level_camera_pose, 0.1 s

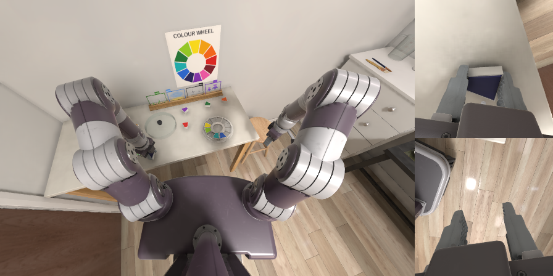R 336 650 355, 0 100 0, 80 0 60, 46. L -318 730 309, -1 100 1, -33 0 -94, 38. Base. Head 0 60. Camera 1560, 0 87 50, 100 0 0
R584663339500600500580500560046 L421682327499600501467500406038 B500500500 E500500

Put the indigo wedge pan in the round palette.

L421672327499600500467500406032
